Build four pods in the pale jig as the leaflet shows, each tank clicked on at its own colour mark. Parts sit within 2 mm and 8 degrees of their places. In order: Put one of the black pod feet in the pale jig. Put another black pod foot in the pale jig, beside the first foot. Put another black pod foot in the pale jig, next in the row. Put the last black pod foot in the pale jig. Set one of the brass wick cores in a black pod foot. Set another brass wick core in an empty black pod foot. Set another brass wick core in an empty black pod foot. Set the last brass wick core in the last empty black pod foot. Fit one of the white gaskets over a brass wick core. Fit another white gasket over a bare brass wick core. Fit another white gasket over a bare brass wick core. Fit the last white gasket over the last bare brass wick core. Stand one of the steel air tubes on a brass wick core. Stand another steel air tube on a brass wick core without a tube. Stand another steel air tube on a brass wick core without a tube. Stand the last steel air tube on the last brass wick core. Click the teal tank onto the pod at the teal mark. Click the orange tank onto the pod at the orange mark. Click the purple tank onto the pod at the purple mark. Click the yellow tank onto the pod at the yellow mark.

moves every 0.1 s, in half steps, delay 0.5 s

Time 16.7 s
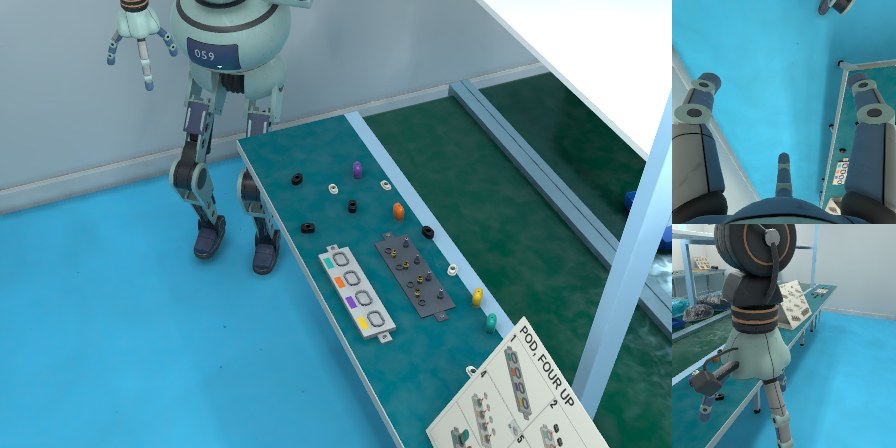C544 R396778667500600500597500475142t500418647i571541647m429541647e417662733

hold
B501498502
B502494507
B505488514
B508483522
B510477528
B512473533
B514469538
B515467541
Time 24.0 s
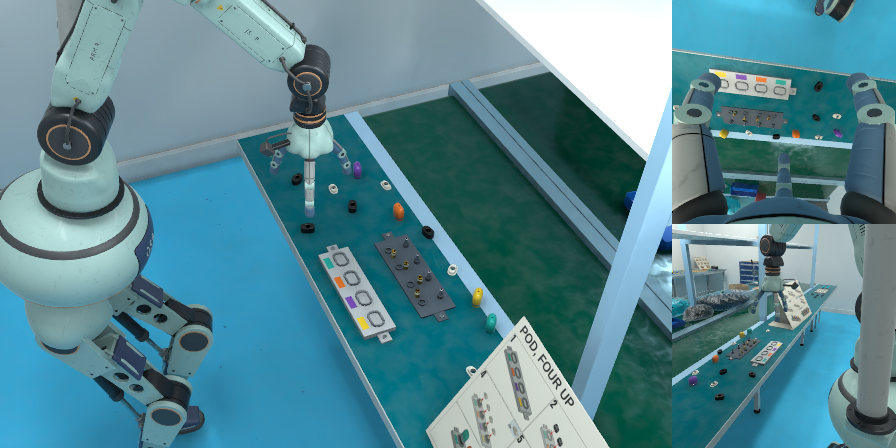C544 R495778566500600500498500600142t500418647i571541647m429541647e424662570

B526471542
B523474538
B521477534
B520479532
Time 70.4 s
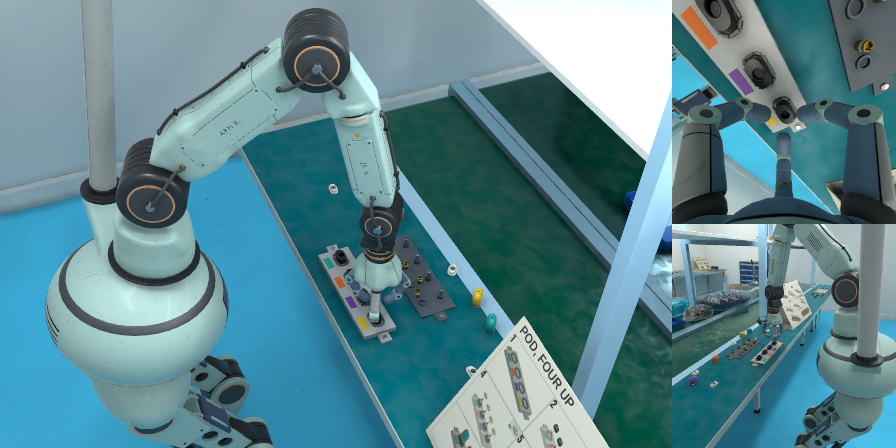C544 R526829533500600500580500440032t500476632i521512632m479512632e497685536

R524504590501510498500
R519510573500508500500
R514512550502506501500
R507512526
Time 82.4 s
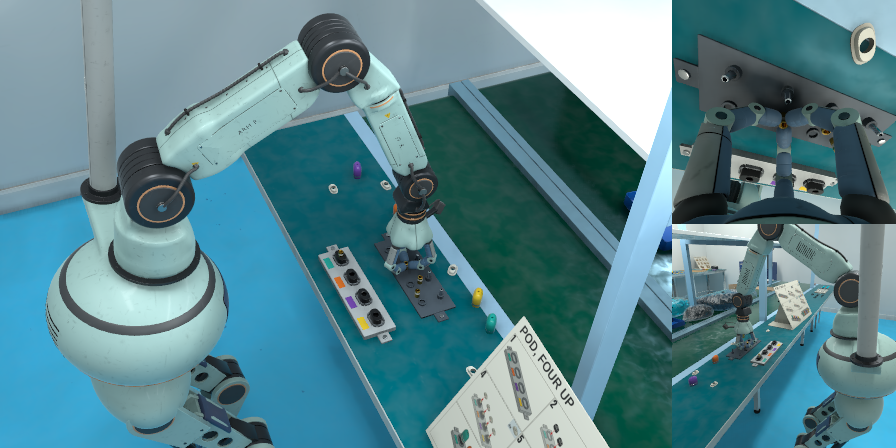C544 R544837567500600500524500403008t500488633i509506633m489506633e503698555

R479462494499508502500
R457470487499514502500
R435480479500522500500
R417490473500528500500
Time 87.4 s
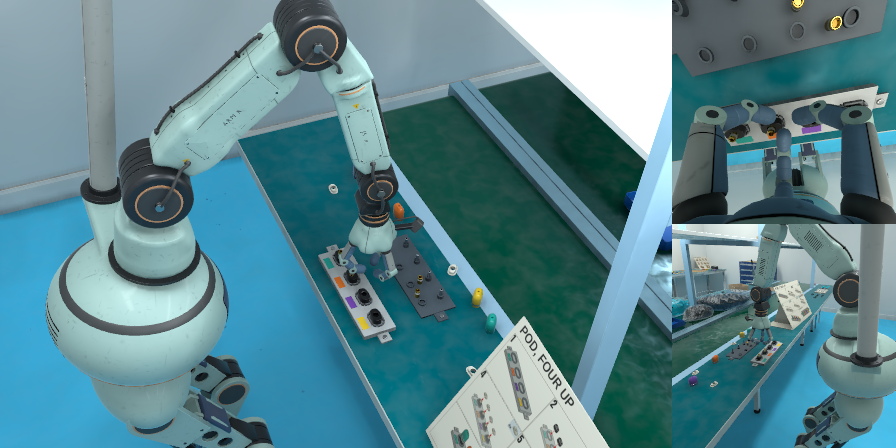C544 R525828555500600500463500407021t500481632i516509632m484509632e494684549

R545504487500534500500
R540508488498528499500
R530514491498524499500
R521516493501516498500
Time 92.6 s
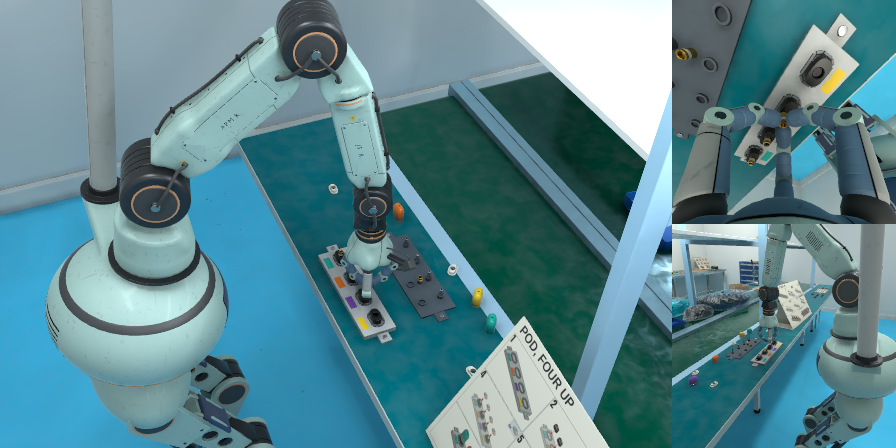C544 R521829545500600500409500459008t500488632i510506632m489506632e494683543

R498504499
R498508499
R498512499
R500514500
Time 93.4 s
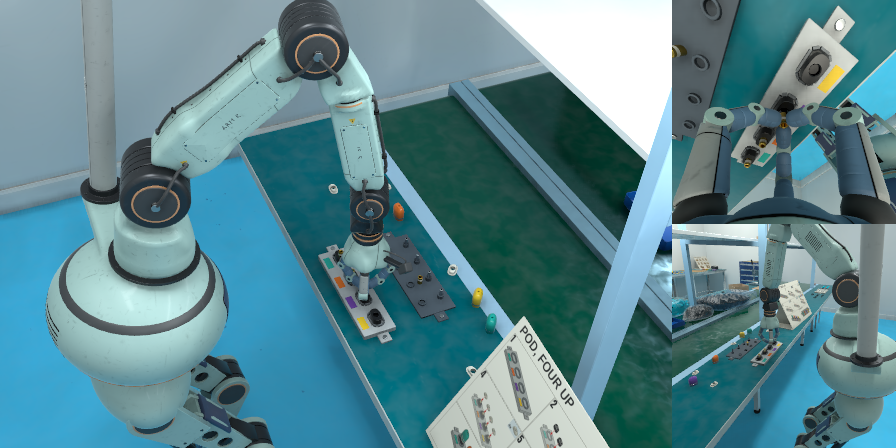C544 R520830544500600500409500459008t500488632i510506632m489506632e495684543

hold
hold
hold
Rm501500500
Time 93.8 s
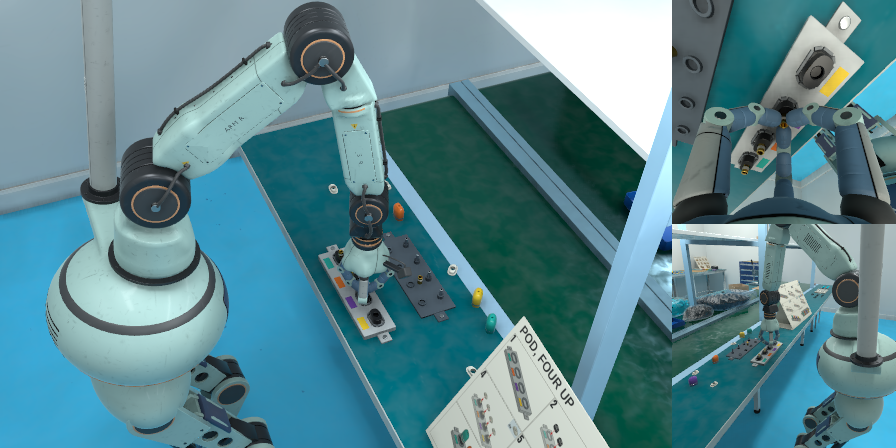C544 R520833544500600500409500459008t500488632i510506632m489506632e497687544

Rt500499500i501501500m499501500
Rt500496500i503502500m497502500
Rt500494500i505503500m495503500
Rm496502500
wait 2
R500498500i501501500
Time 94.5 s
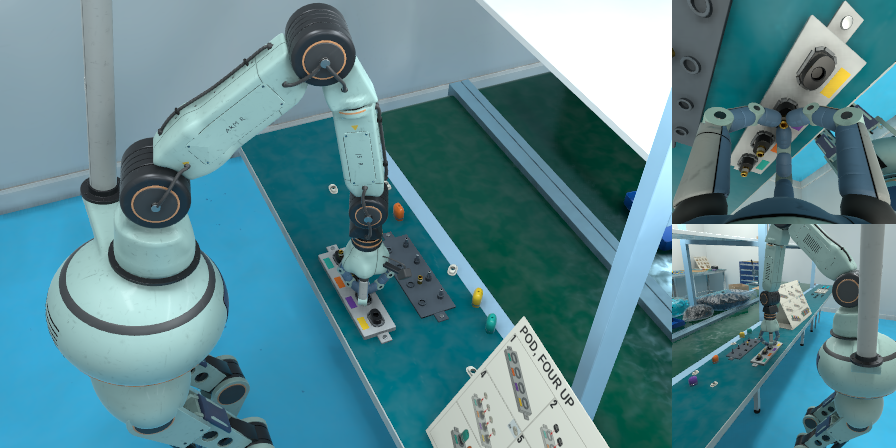C544 R520834544500600500409500459009t500487632i511506632m489506632e498687544

R500492500
R500484500
R500478500m500501500
R500474500
R504482501500496500500
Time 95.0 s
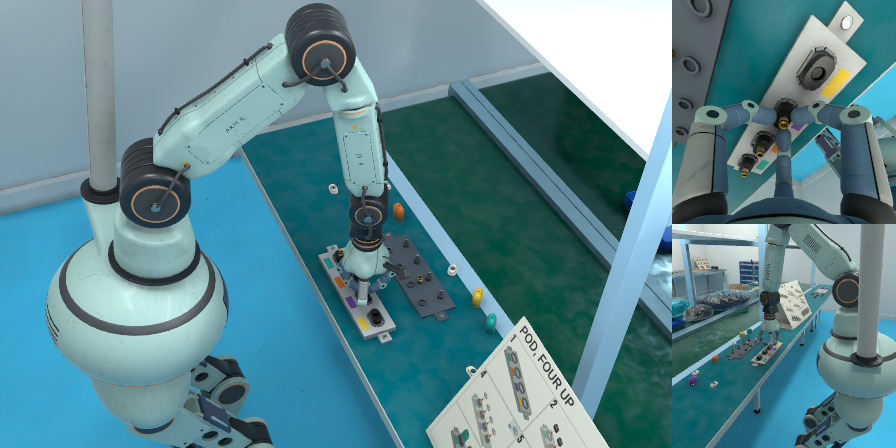C544 R520834544500600500409500459019t500482632i515509632m484509632e498687544

R510492503500490500500
R519498508500482500500
R526500513500474500500
R532500515500468500500
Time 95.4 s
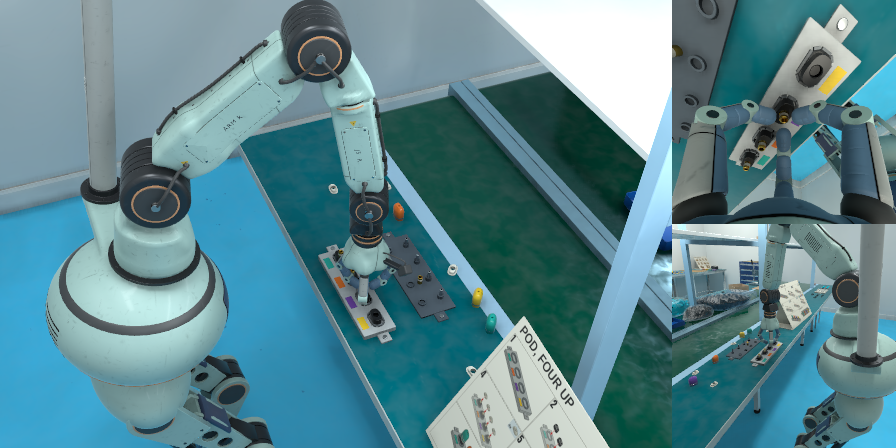C544 R520831544500600500409500459020t500482632i516509632m484509632e496685543

R536500516500464500500
R536500516500464500500
R536500516500464500500
R536500516501464498500
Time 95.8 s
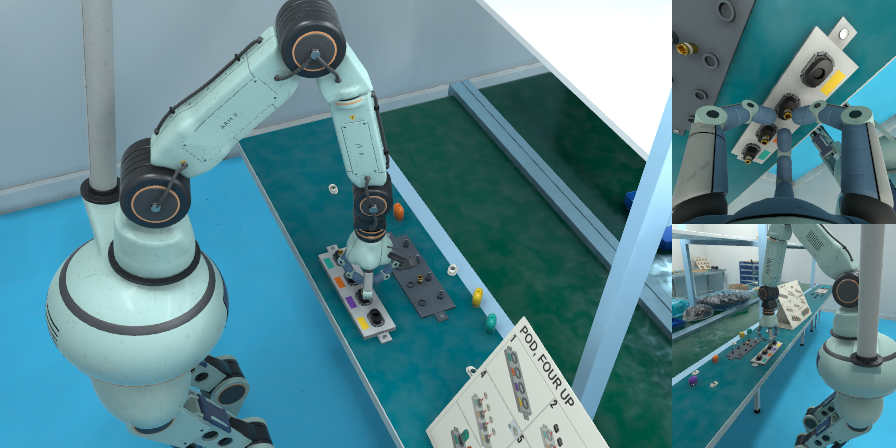C544 R523828545500600500412500453020t500482632i516509632m484510632e494683543

R536500516501464498500
R536500516500464500500
R536500516500464500500
R536500516500464500500
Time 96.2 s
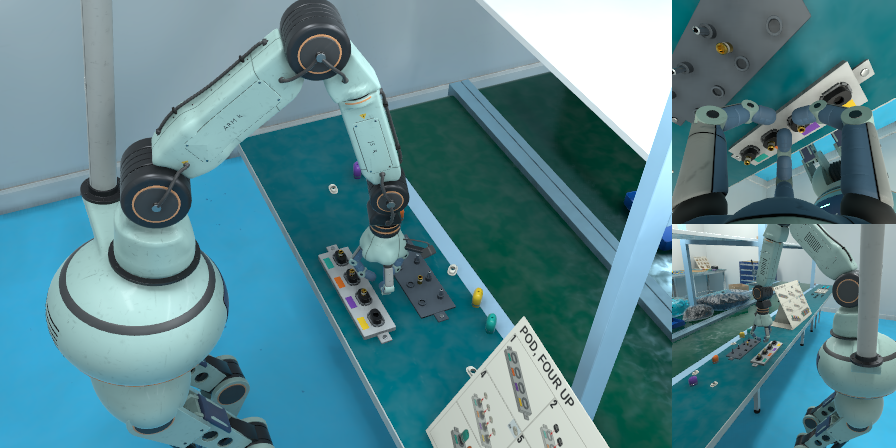C544 R530828548500600500427500432020t500482632i516509632m484510632e496685545

R536500516500464500500
R533502516501466498500
R532504515501468498500
R527510511500472500500
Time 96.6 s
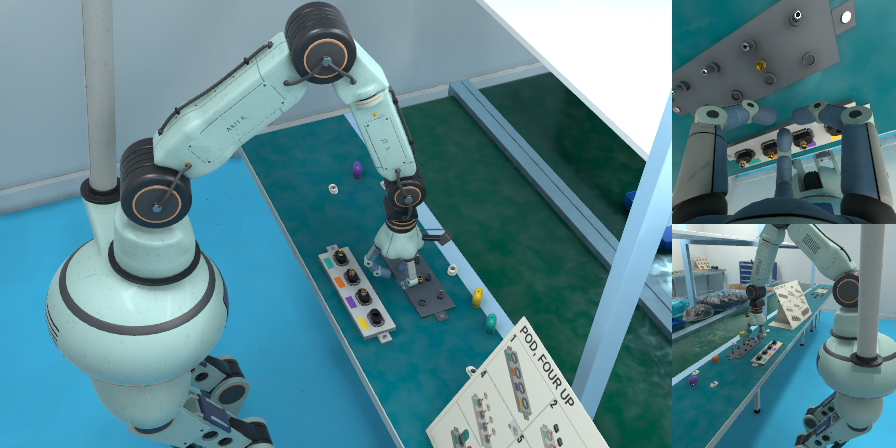C544 R538828551500600500448500415020t500482632i516509632m484510632e498688546

R521514509500480500500
R513516506500488500500
R506512502501494498500
R500508500
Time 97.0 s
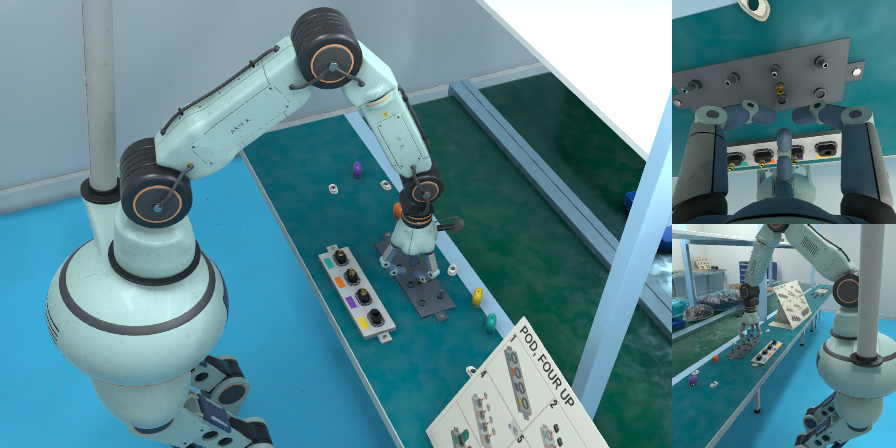C544 R545828555500600500473500404020t500482632i516509632m484510632e501691548

R500502500500500500500
hold
hold
hold
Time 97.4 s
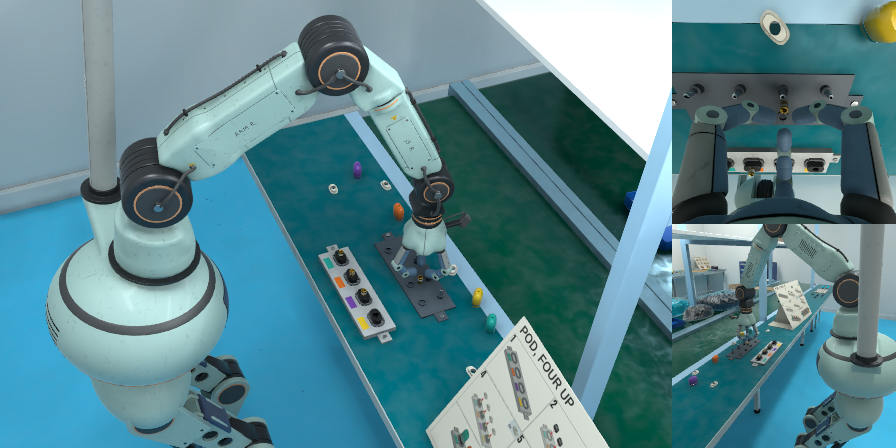C544 R550831557500600500488500401020t500482632i516509632m484510632e503695549

R498502499
R500508497
R501514498
R500518500
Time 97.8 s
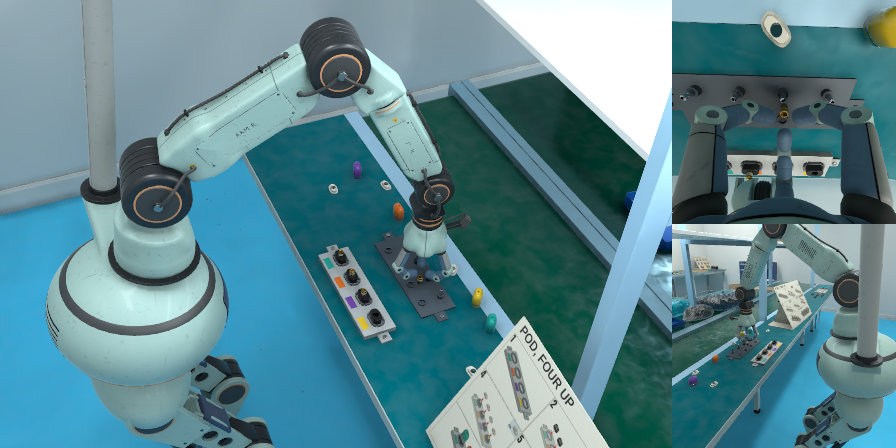C544 R550832557500600500489500401020t500482632i516509632m484510632e504696549

R500520500
R500516500
R500510500
R500506500
hold
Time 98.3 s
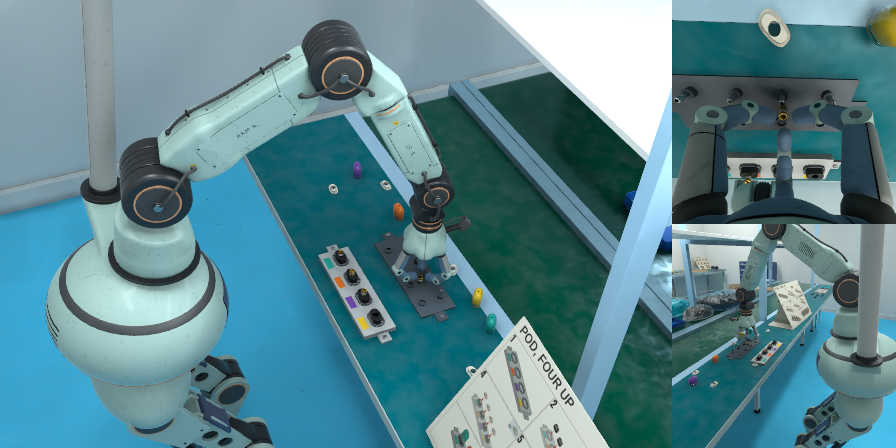C544 R550834557500600500489500401020t500482632i516509632m484510632e504697549

hold
hold
Rt500505500i496498500m504497500
hold
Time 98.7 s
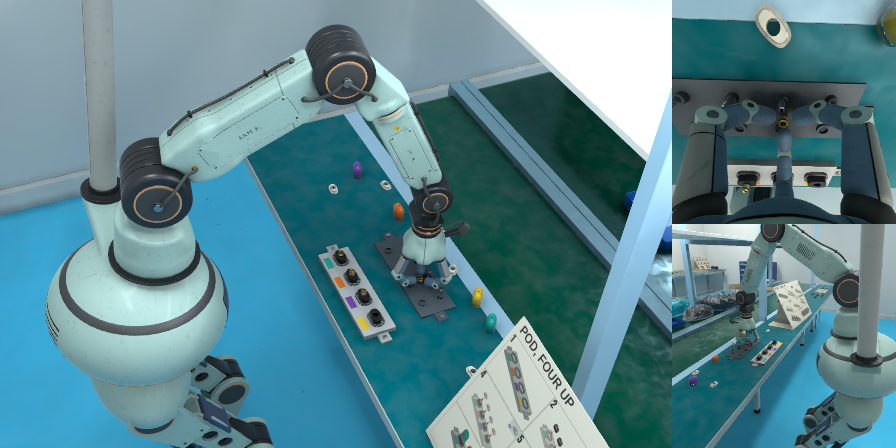C544 R550837557500600500489500401020t500482632i516509632m484510632e506700549

Ri496498500m504497500
Rt500504500i496497500m504498500
Ri496497500m504498500
Rt500504500i496497500m504498500
Rt500500499i499499498m502499498
Rt500500499i498499498
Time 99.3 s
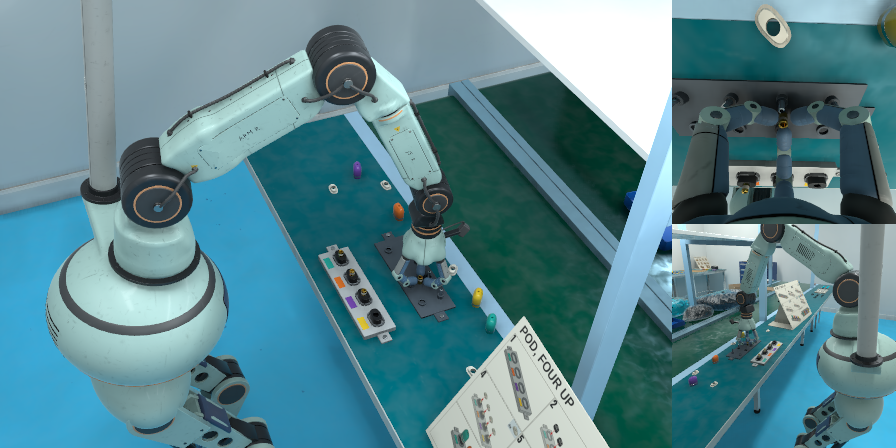C544 R550837557500600500489500401014t500485632i513508632m487508632e506700549

hold
Ri498500499m501499499
hold
hold
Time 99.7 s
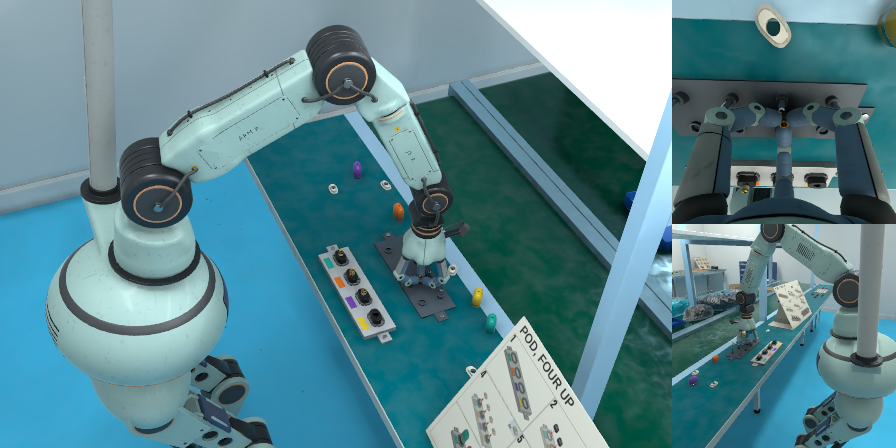C544 R550837557500600500489500401007t500488633i510506633m490506633e506700549

R500490500
R500480500
R495468496
R490462490
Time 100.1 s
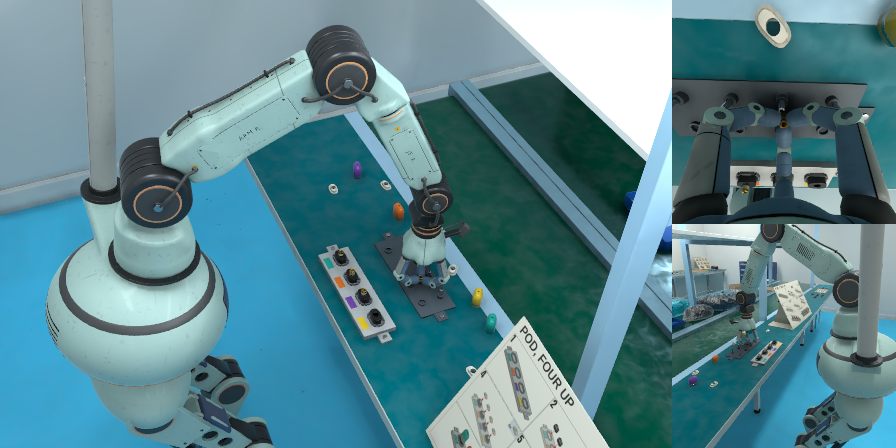C544 R550837557500600500489500401008t500488632i510506632m490506632e506700549

R477464474
R464474459
R449486442i499498499
R439496432
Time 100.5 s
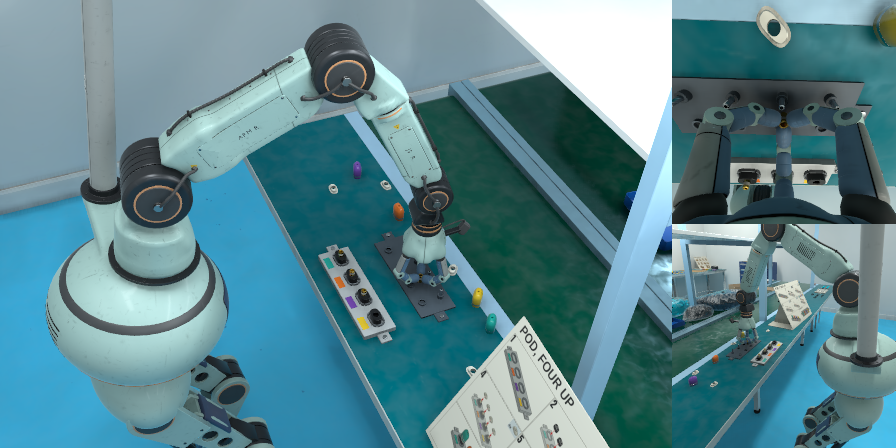C544 R550835557500600500489500401008t500488632i510506632m490506632e505698549

R436500429
R436502432
R446504442
R461508456
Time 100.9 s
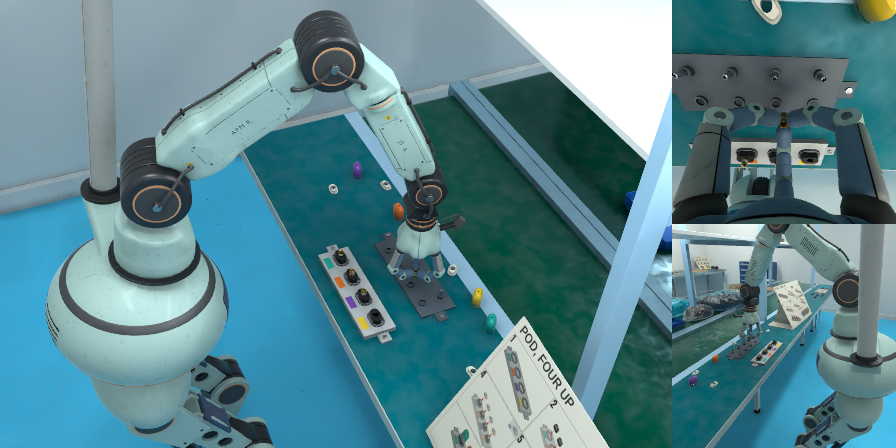C544 R545828552500600500489500401008t500488632i510506632m490506632e501691546

R477510474
R489508489
R495506496
hold
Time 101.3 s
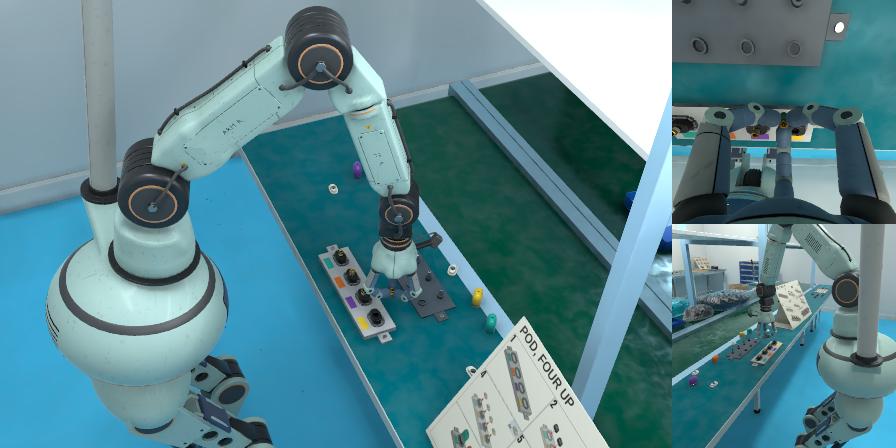C544 R532828537500600501489501401008t500487632i511505632m490506632e497685538

hold
hold
R500502500
R500504500
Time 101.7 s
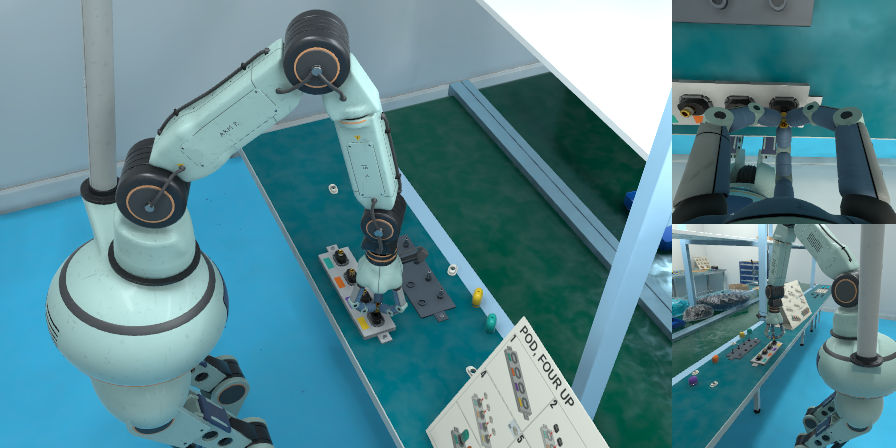C544 R526829530500600500489500401008t500487632i511505632m490506632e497685534

R500508500
R500512500
R500514500
R500514500
R500512500
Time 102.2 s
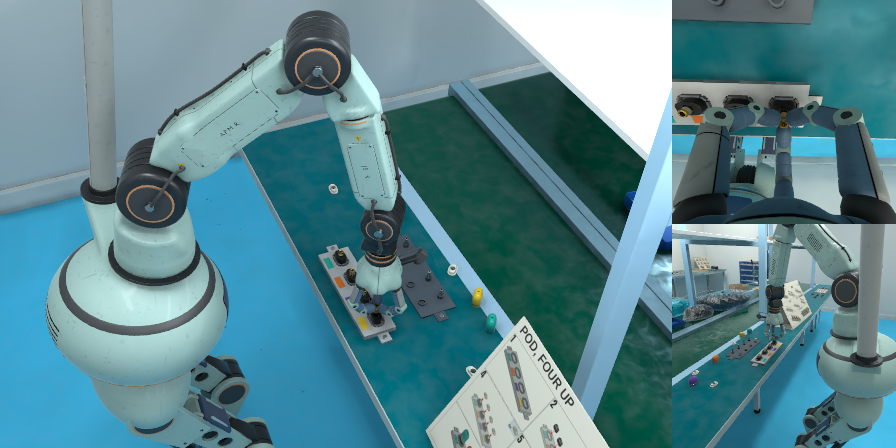C544 R526830530500600500489500401008t500487632i511505632m490506632e497685534

R500508500
R500504500t500502499i498500499m500499500
hold
hold
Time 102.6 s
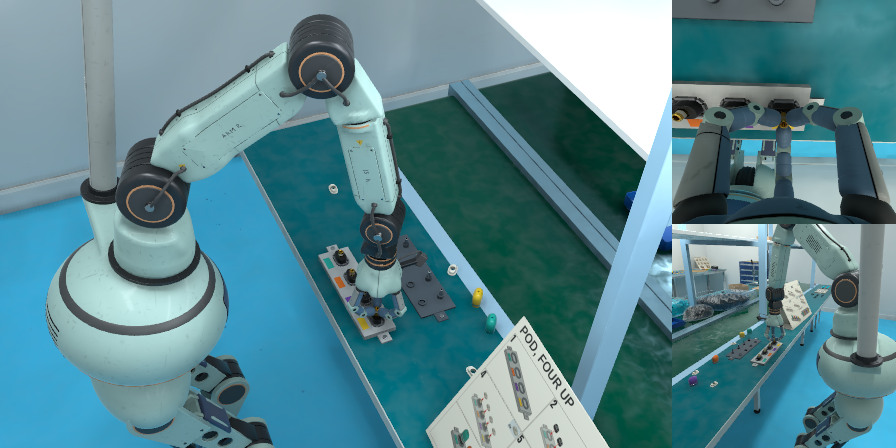C544 R526832530500600500489500401008t500487632i511505632m490506632e499687534

Rt500500499i499500500
Rt500499500i500499500m501500500
Rt500497500i502501500m498501500
Rt500496500i504502500m496502500
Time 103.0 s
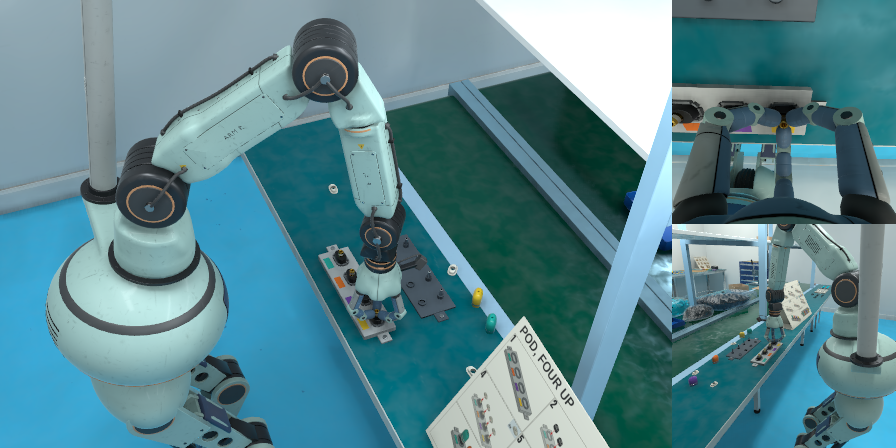C544 R526834530500600500489500401008t500488632i510505632m490506632e500688534

Rt500490500i510506500m490506500
Rt500490500i510506500m490506500
Rm493505500
Ri503502501
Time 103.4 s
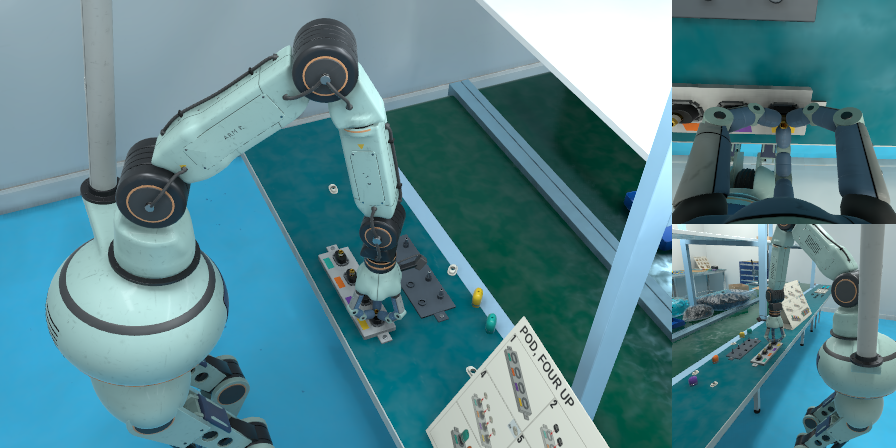C544 R526834530500600500489500401008t500487632i510506632m489505632e500688534

hold
Rt500500501
R500494500
R500486500
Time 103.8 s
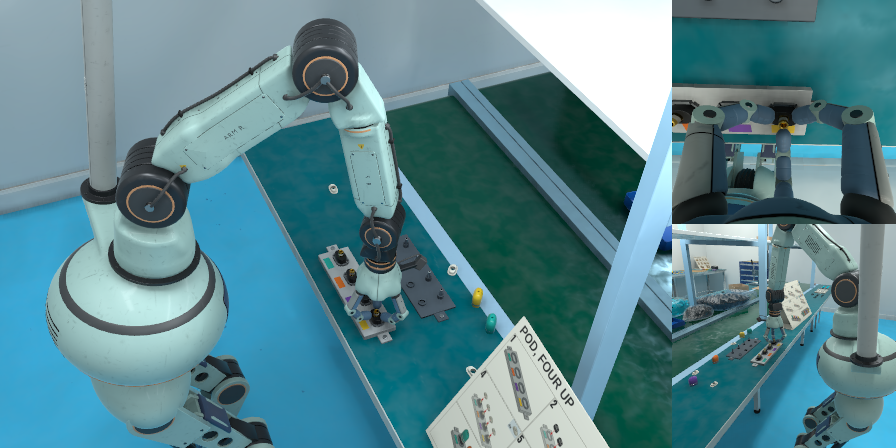C544 R526834530500600500489500401026t500478632i518510632m482510632e500688534

R499476502
R499468502
R497470510500498500500
R495482526500492500500
R489492550500488500500
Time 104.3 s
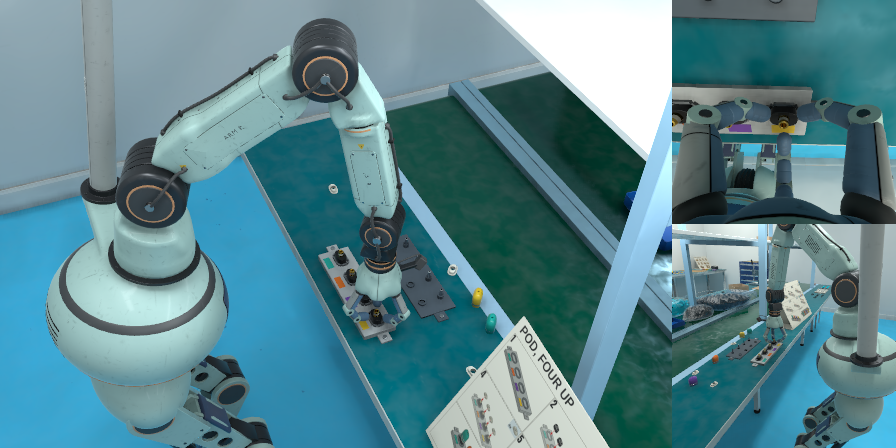C544 R526834530500600500489500401033t500475633i521512633m479513632e500688534

R483498573500482500500
R480500591500478500500
R478500602500476500500
R477500607500474500500
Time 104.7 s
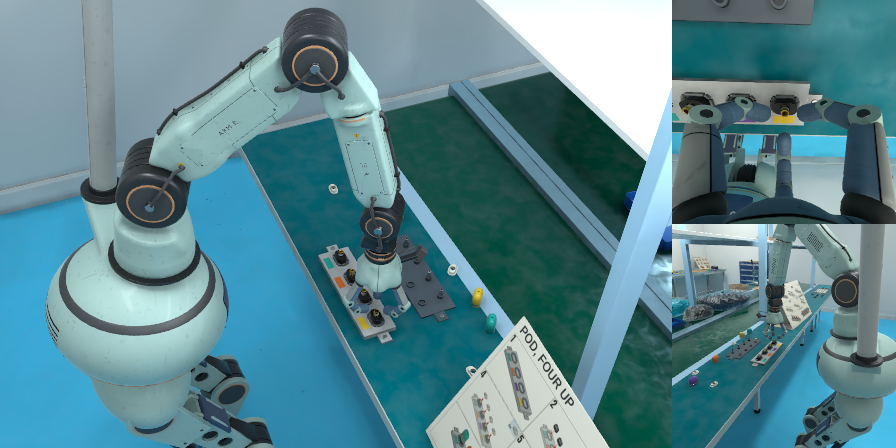C544 R526828531500600500490500401033t500475633i521512633m478513632e496683535

R477500607502474501500
R477500607502474501500
R476500605502474501500
R476500605502474501500
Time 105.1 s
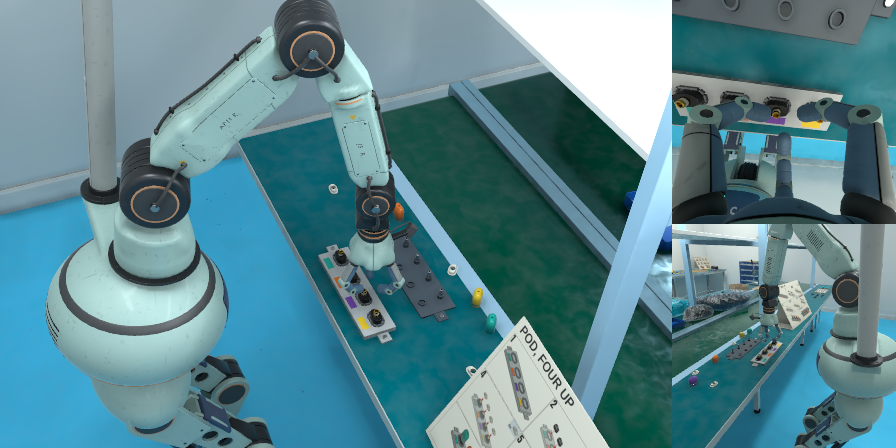C544 R523827546500600500503500400033t500475633i521512633m478513632e493682544

R478500605503474500500
R477500607503474500500
R476500605502474501500
R476500605500474500500
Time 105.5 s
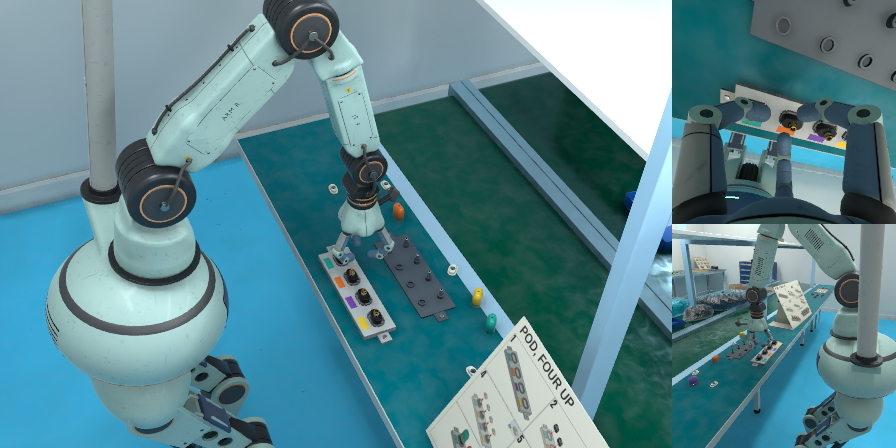C544 R518827569500600499522499402033t500475633i521512633m478513632e489682557

R477502604500476500500
R478508602502476501500
R479520601502474501500
R481528592503476500500
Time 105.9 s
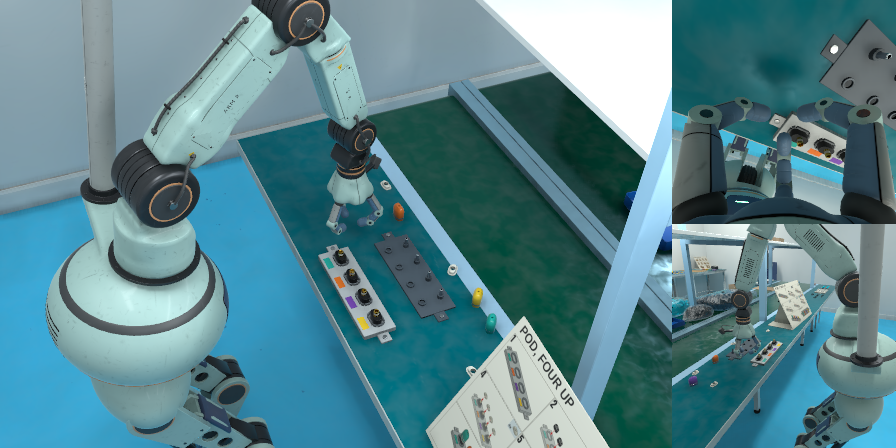C544 R513827592500600500541500409033t500475633i521512633m478513632e485685569

R483534573503482500500
R489532550502488501500
R493526528
R499516512
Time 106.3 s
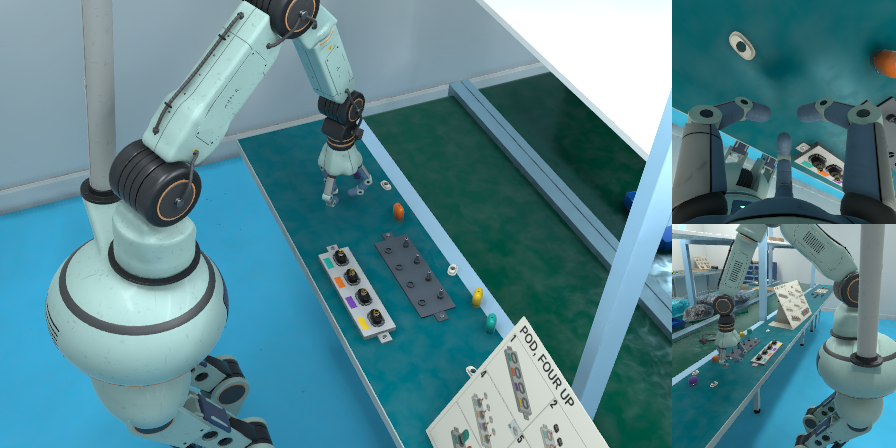C544 R508828614500600499557499418033t500475633i521512633m478513632e481689581

hold
hold
R500498500501498498500
hold
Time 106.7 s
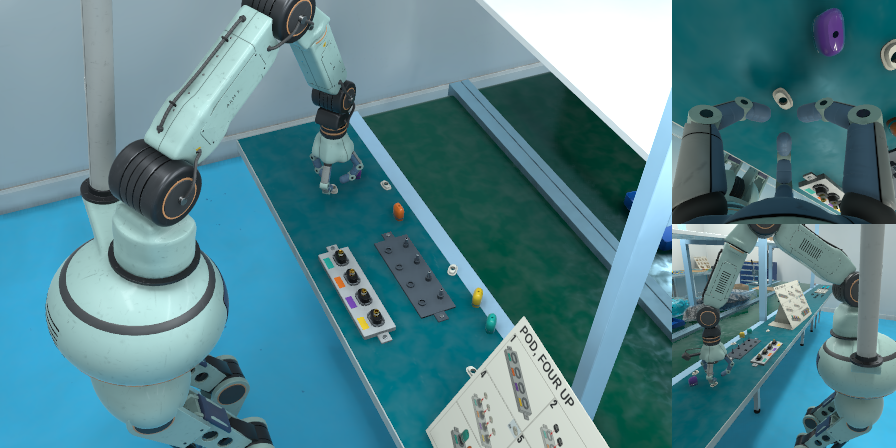C544 R504834631500600499568500427033t500475633i521512633m478513632e479698591

R500500500500500500500
R500502500500500500500
R500502500500496500500
R500504500500494500500
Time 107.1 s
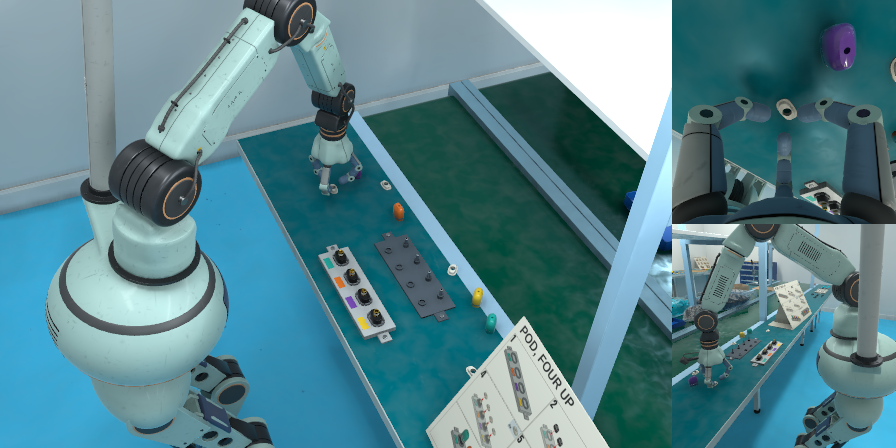C544 R504836632499600500569500427033t500475633i521512633m478513632e479700592

R500508500500496500500
R500514500500496500500
R500518500
R500516500
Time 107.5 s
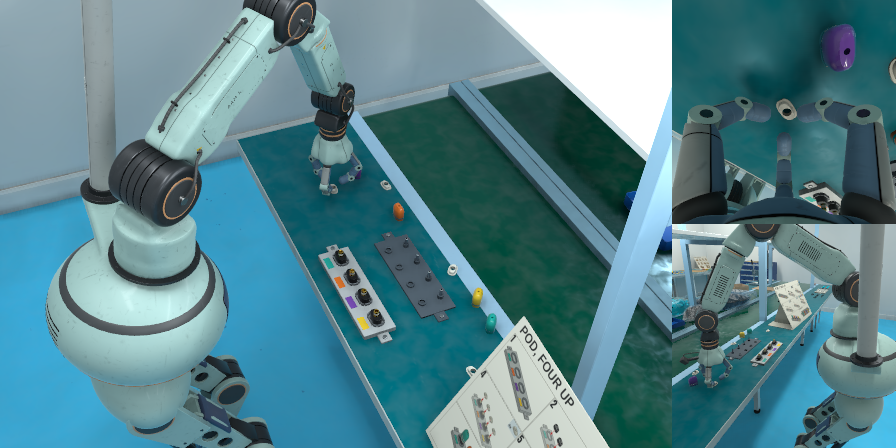C544 R504836632500600500570500428033t500475633i521512633m478513632e479700592

R500512500
R500506500
R501504498
hold
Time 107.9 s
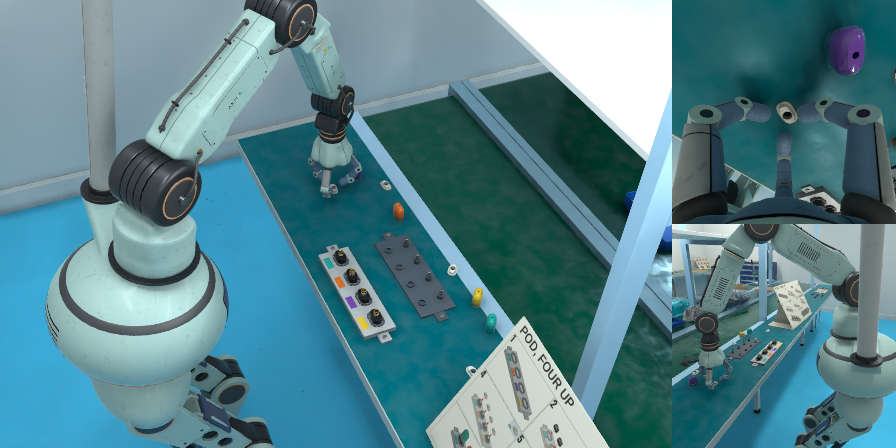C544 R504839632500600500572500431033t500475633i521512633m478513632e480701593

hold
Rt500505500i496498500m504498500
hold
Ri496498500m504498500
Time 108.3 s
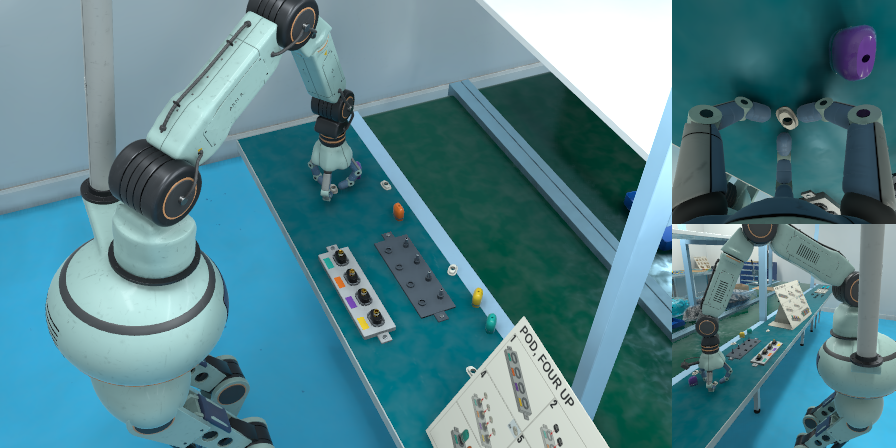C544 R504841632500600500572500431033t500475633i521512633m478513632e480703594

Rt500503500i496498500m504497500
Rt500503500i496498500m504497500
Rt500503500i496498500m504498500
Rt500499500i499500500m501500500
Rt500500499i499499499m501499499
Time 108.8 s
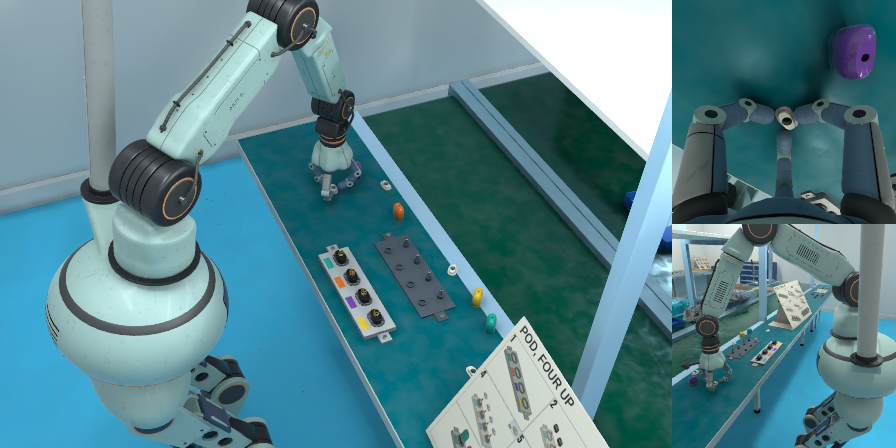C544 R504841632500600500572500431025t500480633i518510632m482511632e480703594

hold
hold
R500490500
R500478500
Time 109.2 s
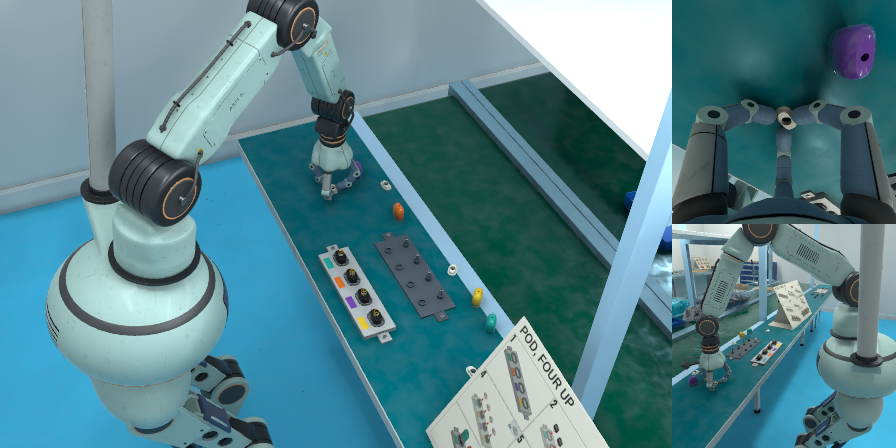C544 R504841632500600500572500431020t500481633i516509633m484509633e480703594

R500464490
R502456478500498500500
R503450457500496500500
R505452435500494500500
R506466418500494500500
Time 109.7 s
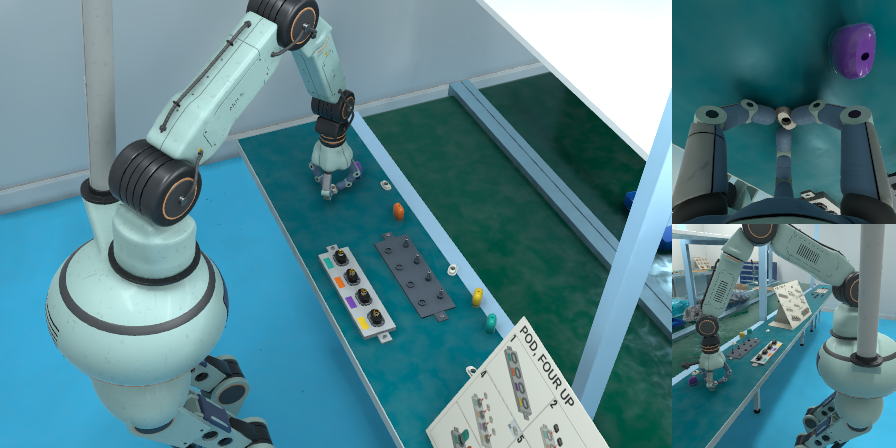C544 R504840632500600500572500431021t500481632i516509632m484509632e480703593

R507480404499494502500
R508492399499492502500
R508498399497492500500
R508500397498492499500
